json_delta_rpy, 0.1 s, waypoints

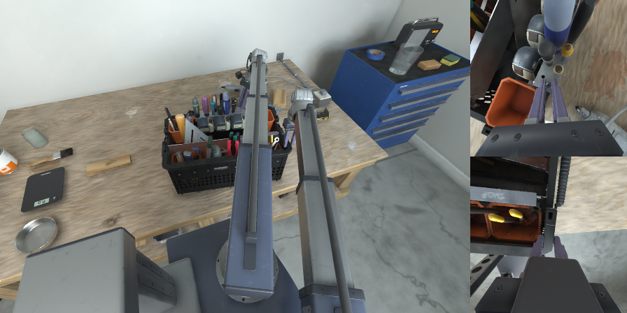R 415 588 240, 0 0 -100, 99 -17 0, 21. L 302 881 258, -37 -13 -92, -33 95 0, 10. Camera -15 75 934, 21 59 -78, 94 -33 0

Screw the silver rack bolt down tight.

{"right": {"position": {"x": -0.1, "y": 0.8, "z": 0.1}, "rotation": {"roll": 0.3, "pitch": 0.3, "yaw": -0.4}, "grip": 0.23}, "left": {"position": {"x": 0.0, "y": -0.8, "z": 0.1}, "rotation": {"roll": 0.3, "pitch": -0.2, "yaw": -10.1}, "grip": 0.09}}
